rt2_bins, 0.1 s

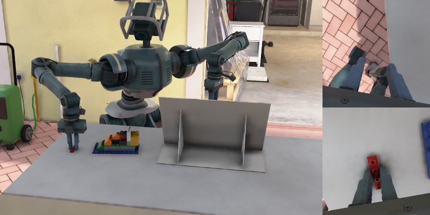R 232 -507 12, 0 0 -100, 66 75 0, 15. L 388 139 129, -1 0 -100, 41 -91 0, 40. Base. Camera 1723 -1111 737, -77 55 -33, 58 82 1

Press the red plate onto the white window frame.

0 129 129 138 128 128 129 255 128 128 128 128 128 128 163 128 128 128
